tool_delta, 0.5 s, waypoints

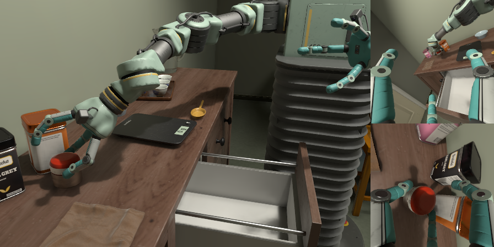R -266 323 596, -72 66 -24, -58 -38 72, 88, tips 0 -52 147, 45 26 147, -45 26 147. L 318 138 739, -97 7 -22, -21 6 97, 142, tips 0 82 147, 71 -41 147, -71 -41 147. Camera 1211, 0 39 92, 100 0 0

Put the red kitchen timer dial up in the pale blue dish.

R500499500499500501467t500515500i486492500m514492500 L500499499
